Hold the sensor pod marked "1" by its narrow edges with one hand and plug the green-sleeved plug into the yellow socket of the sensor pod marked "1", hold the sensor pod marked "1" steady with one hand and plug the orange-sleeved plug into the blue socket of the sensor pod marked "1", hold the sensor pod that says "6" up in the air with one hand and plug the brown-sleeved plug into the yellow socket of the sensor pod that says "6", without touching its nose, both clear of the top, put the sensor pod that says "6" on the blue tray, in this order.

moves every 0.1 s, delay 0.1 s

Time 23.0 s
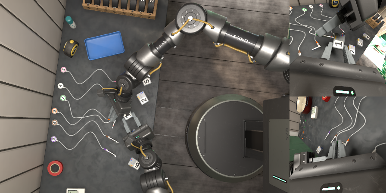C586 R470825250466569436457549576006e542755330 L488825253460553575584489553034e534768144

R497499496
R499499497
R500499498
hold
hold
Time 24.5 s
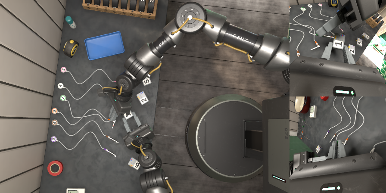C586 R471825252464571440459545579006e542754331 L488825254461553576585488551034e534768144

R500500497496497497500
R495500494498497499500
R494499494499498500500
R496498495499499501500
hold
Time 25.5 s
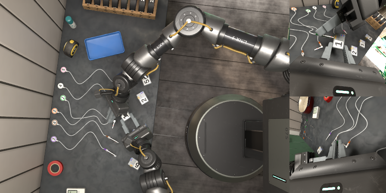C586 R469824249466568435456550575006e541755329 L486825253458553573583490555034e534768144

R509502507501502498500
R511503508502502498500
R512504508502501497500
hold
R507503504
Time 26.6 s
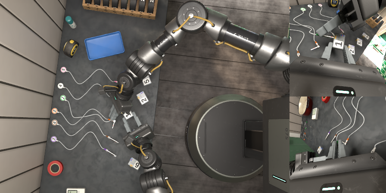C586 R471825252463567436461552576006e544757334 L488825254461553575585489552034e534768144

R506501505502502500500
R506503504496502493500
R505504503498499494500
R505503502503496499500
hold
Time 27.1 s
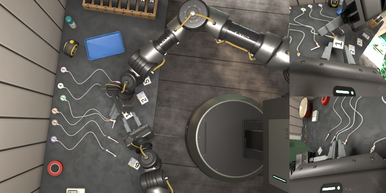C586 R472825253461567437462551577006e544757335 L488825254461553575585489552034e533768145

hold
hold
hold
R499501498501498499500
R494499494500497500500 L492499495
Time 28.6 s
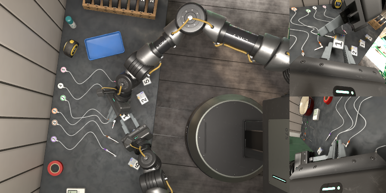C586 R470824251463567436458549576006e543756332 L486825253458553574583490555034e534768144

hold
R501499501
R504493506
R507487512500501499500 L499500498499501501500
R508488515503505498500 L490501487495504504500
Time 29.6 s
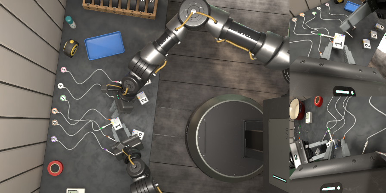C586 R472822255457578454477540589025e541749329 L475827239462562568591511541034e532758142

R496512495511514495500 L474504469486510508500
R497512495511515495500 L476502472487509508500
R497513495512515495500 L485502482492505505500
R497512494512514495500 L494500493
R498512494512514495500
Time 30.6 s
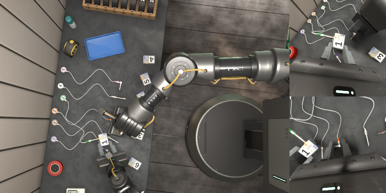C586 R469835250463593509529503596026e532749287 L464829226463571560593528524034e531752144

R500500501
hold
hold
hold
R500500498 L500500499
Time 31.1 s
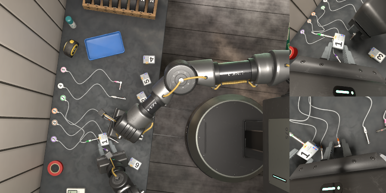C586 R469836250464593511531500595026e532750283 L464829226463571560593528524034e531752144

L500500499
hold
hold
hold
R499509501500499500500 L501500500
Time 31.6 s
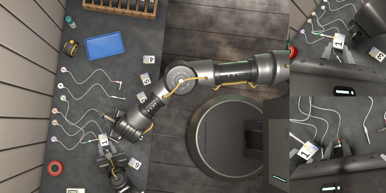C586 R469836249464593511531500595026e532750283 L464829226463571560593528524034e531752144

R497517502500497500500
R497518502
R497513502
R499506501
hold
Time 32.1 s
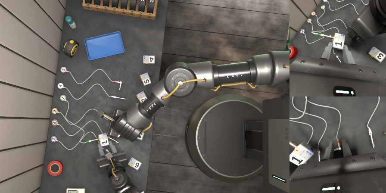C586 R467843250464593511529500596026e532755282 L464829226463571560593528524034e531752144

hold
R500500500500500500474
hold
hold
L500500500
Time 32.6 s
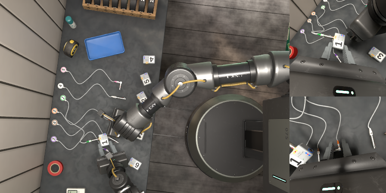C586 R467843250464593511529500596026e533755282 L464829226463571560593528524034e531752144

hold
hold
hold
hold
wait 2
R501500501
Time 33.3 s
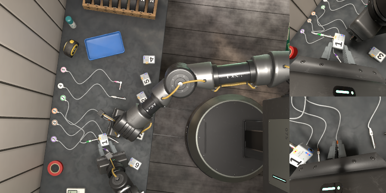C586 R467843250464593511529500596006e533755282 L464829226463571560593528524034e531752144

hold
hold
hold
R499481500500498501500 L501499501499502501500
R497465500500496503500 L502499502499503501500
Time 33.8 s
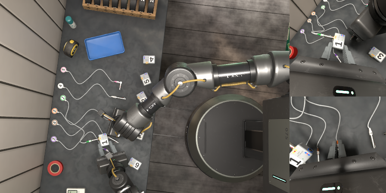C586 R467840250463593510527500596006e532753283 L464829226463571560593529523034e531752144

R495468501499493507500 L503498503499503501500
R494483500498489509500 L504498503499503501500
R493491500498488511500 L503498504499503501500
R492494500498488511500 L502499504499503501500
R493496499498487511500 L503499503499503501500
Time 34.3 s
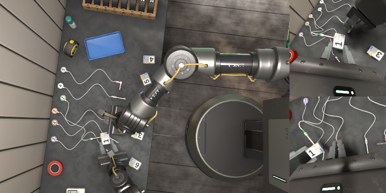C586 R464830250448585500509506599006e532747297 L466828227465572561594531517034e530751145

R493497499498487511500 L503499502499503502500
R494497499498487511500 L503498502499503502500
R494496499498488511500e504498521 L503499503500503501500
R497498499499493507500e502499513 L502499502500502500500
R499499500 L501500500
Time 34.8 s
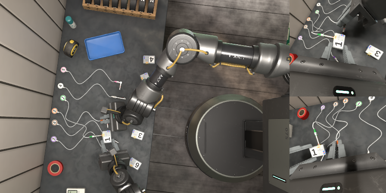C586 R461829250435574486487508599006e534747308 L467828229467572562594533512034e530750146

hold
hold
hold
R501500496
R502499491500499500500
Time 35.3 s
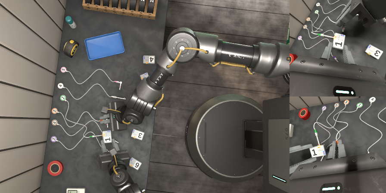C586 R461829250435574485487508599006e534747308 L467828229467572562594533512034e530750146

R501499490
R501498493
hold
R502498499
R502500500
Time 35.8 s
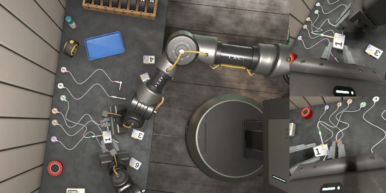C586 R461828246435574485486508599006e533747306 L467828228467572562594532512034e530750146

R501502499
R500503499
R499502499
R499500500
R499498500
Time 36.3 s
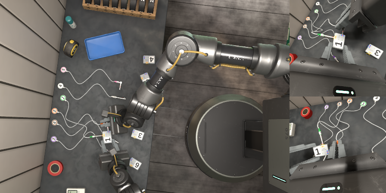C586 R461829246435574485486508599006e533748306 L467828228467572561594533512034e530750146

R501498498
R502499497
hold
hold
R501499498
hold
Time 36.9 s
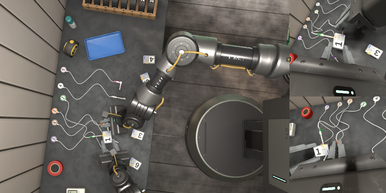C586 R461828246435574485487508599006e533747305 L467828228467572561594532512034e530750146

R501499497
R501500493498500502500
R501500487496501504500
R501501484497501497500
R502501483499499491500
R502499485497498498500
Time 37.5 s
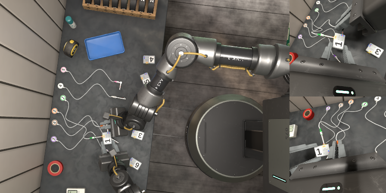C586 R461829243435575486488509599006e533748302 L467828227467573560594533512034e530750145

R502498489495498506500
R503499492495499501500
R503501493496500492500
R503500492498500495500
R503498493500499503500
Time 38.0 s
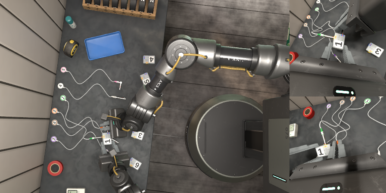C586 R461829242438577484489512599006e533749302 L467828227467573559594533512034e530749145

R503497499501498504500
R503497506501498502500
R502497508501499500500
R501499506501499500500
R500499503
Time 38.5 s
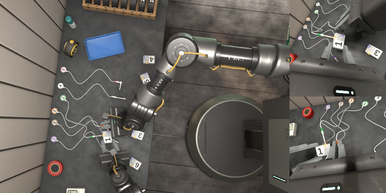C586 R462828245435574485487508599006e533748305 L467828229467572562594533512034e530750146

R500500502501500500500
hold
hold
R500500500500500500500
R500500498500500500510
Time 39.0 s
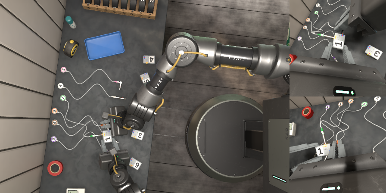C586 R461828245435574485486507599006e533748305 L467828229467571562594533512034e530750146

R501500498500500500509
hold
hold
R501498500e499495499
R507491501
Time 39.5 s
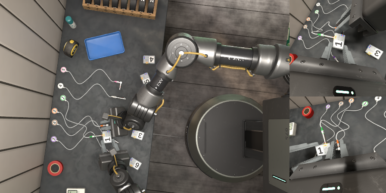C586 R462828244435574485486508599015e533747304 L467828229467572561594533512034e530750146

R513484504500501500505 L502500501500499500500
R516481512500504500500 L509500508502495497500
R514483521501507501509 L517501516505490493500
R505493527502511501500 L520501519506487492500
R494503532503514501500 L520502519505487492500
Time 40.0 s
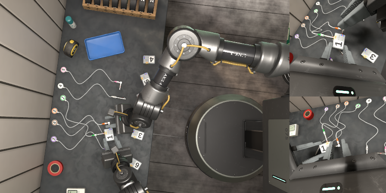C586 R468821251433574491494507600024e534742310 L471828233465571561594526523034e531752146

R490509533504516501500 L520503518505487491500
R489510534504516502500 L521503519506487491500
R489510533504515502500 L521503519506487491500
R490509532503515502503 L521505519506488492500
R494505520502510501500 L518512517505489493500
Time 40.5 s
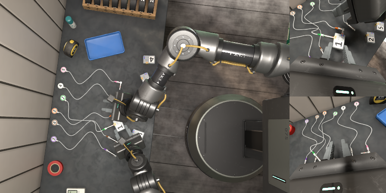C586 R462825268432572514521501598024e534746308 L482830243462571560588507547034e531758148

L515520514504491494500
L508521508502494496500
L503519502501498499500
R501499500 L501514500
L501510500500500500511
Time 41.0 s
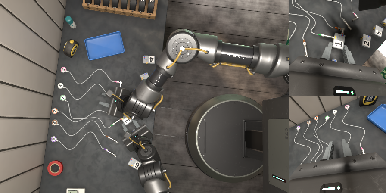C586 R461826272432571519527500596027e533747307 L487840248461571559582499557034e532766152

L500505500
hold
R500500500
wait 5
L500499501
hold
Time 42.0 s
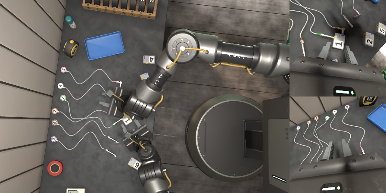C586 R461826272432571519527500596027e533747308 L487842248461571559582499557045e532767152

hold
hold
L505481491500499500505e497483488
R501500497e500497495 L510464480500498500509
R503502480500503501500 L513467466500494500500
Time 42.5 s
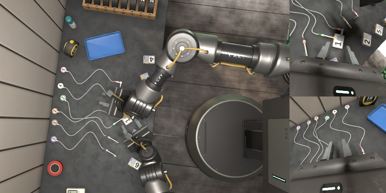C586 R461826272432571519527500596027e533747308 L488836246460571558582499558054e532764151

R505505461500506501500 L514482455500490500506
R506509452500507500500 L513493448500487500500
R506509451501508500500 L512496446500486500500
R507510453500508500500 L513498447499486500500
R507510455500507500500 L514498448499486500500
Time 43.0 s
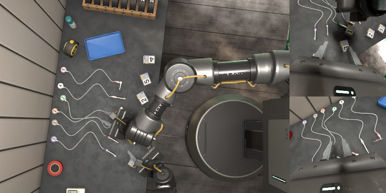C586 R464831248435571528539500592027e533754279 L496829219447571547566499575060e536757125

R507511455500507500500 L514498448499486501500e514494464
R507511457500507500500 L513498451499487501500
R505507472 L508499468500491500500
R501502490 L503500488
hold
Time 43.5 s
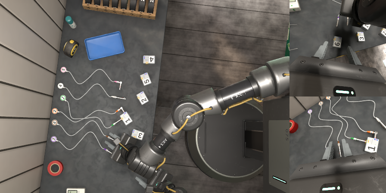C586 R467835231438571534547500588027e539760256 L502828199439570537552500586060e542756112

hold
hold
R501499499
L500500497
R500499500500501500500 L500501498
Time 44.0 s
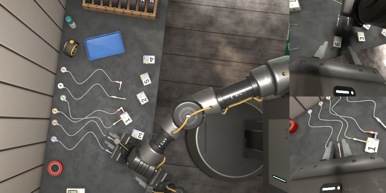C586 R467835232438571533547500588027e539760256 L502828199439570537552500586060e542755112

R500500501
hold
hold
hold
R495509502
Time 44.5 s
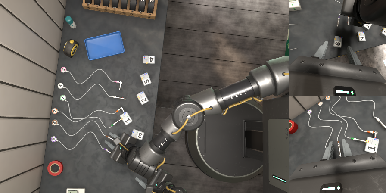C586 R467835232438571534548500588027e539760256 L502828199439571537552500586060e543756112

R491517504500499501500
R492518504
R495513503
R498506501500500500500
hold
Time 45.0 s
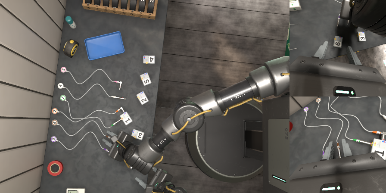C586 R464842233438571533547500588027e541765254 L502828199439571537552500586060e543756112

hold
R500500500500500500473
hold
hold
hold
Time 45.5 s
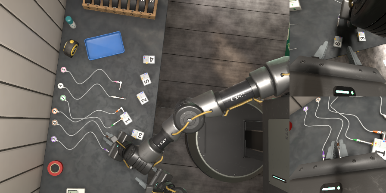C586 R464842233438571534547500588007e541765254 L502828199439571537552500586060e543756112

hold
hold
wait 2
R498484498498497500500 L500507502500499500500
R496469496495493499500 L499514504
R493473495491490498500 L499511504
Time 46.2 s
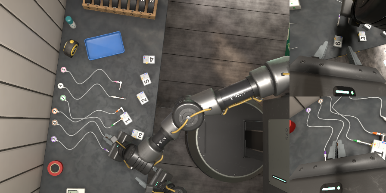C586 R463837232436571530544502590005e540763256 L502830199439571536551500586060e543757112

R492486494488488498500
R492493491487486498500
R493495491487485498500
R493496491487485498500e495493536
R492497491487485498500e497495534
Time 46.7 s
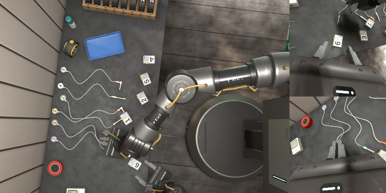C586 R459831228436577496521522595005e533754280 L501832200439571536551500586060e543759113

R493498491487485498500e499499532
R493497491487485498500
R493497491487485499500
R493496492487485499500
R494496492487485498500
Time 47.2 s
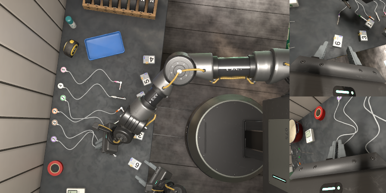C586 R456830223444575466499541591005e532754291 L501832200439571536551500586060e543759113

R494496491487485498500
R494496492487486499500
R494496492487486499500
R495496492487485498500
R495496493488486498500
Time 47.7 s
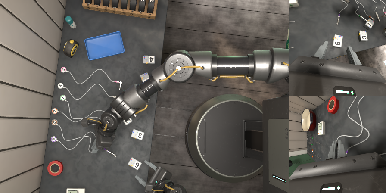C586 R453828218462564433476563574005e533762292 L501832200439571536551500586060e543759113

R497498496493492499500
hold
R501499500499500500500
hold
hold
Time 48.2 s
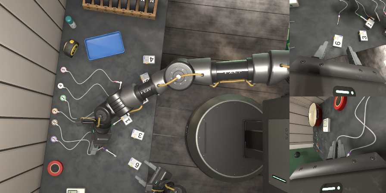C586 R452827217468559426471568567005e534764288 L501832200439571536551500586060e543759113

hold
R500500499 L500500501
L500500502
hold
hold
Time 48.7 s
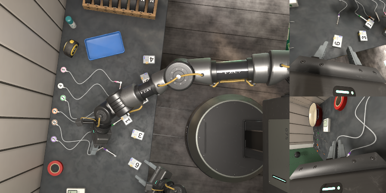C586 R452827217468559426472568567005e534764288 L501832201439571536551500586060e542759113

hold
L497508502
L494517504
L494519504
L495516503
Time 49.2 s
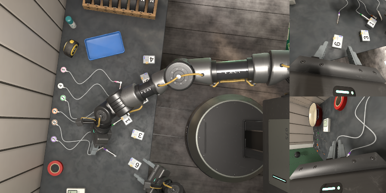C586 R452827217468559426472568567005e534764288 L499837202439571536551500586060e542763115

L496512502
L497509502
hold
hold
hold
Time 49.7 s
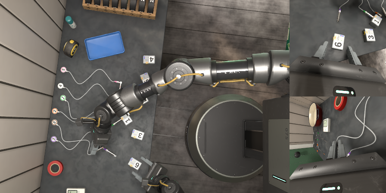C586 R452827217468559426472568567005e534764288 L498841203439571536551500586060e543766116

L500500500500500500460
L500500500500500500460
L501500500500500500460
L501500500500500500460
L500500500500500500461
hold
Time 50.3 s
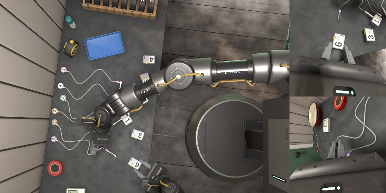C586 R452827217468559426472568567005e534764288 L498841203439571536551500586034e543766116

hold
hold
R503500503499500500500 L498481504501502500500e496484500
R506499505498500499500 L494463510502505501500
R508498507497500499500 L489466519504510502500
R508498507497500499500 L486480526507514503500
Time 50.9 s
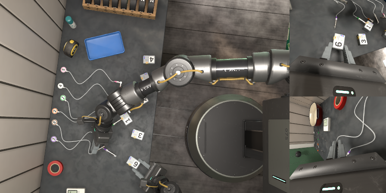C586 R453827218468558425472570566005e534764291 L496832206440569541555499583034e541761116

R507498506497500499500 L483489528509516503500
R507498504497500499500 L483493527509516504500
R507499505497501499500 L484494528509516504500
R508499506497501499500 L484494529508516504500
R508498507497500499500 L484493528508516504500
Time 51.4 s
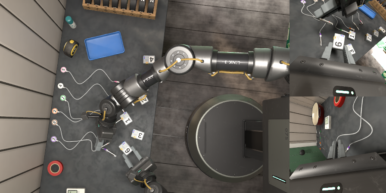C586 R458826222468554422474574562005e535765303 L486827222454557568579492561034e540763120

R507498506497500499500 L486494526508515504500
R505499503498500499500 L491497516506509502500
L497499504502503501500
hold
hold
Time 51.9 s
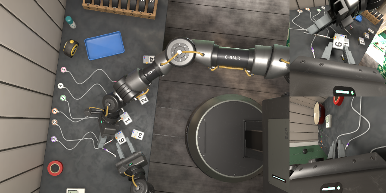C586 R460826224469553421475576560005e536766307 L482825229463550578587490548034e538766125

hold
R503499503504500502500
R507498505508500505500
R507498504507500504500
R505499503
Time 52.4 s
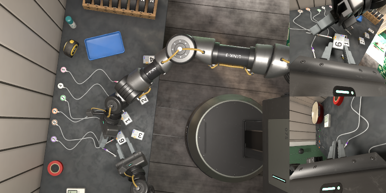C586 R462825225466557425472570566005e536763310 L482825229462550578587490548034e538766125

R504500502
R503500502
R503500501 L499500500
hold
hold
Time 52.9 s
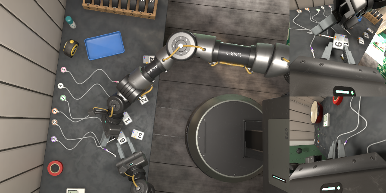C586 R463825226466557425472569566005e536763311 L483825229463550578588490547034e538766125

hold
R500499499
R499498499
R499498500
R499500502
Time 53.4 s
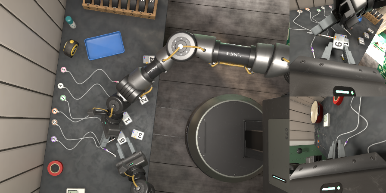C586 R462825225466557425472569566005e536762311 L483825229463550578587490548034e538766125

R500502502
R501504500
R502503498
R502500497
R502498498
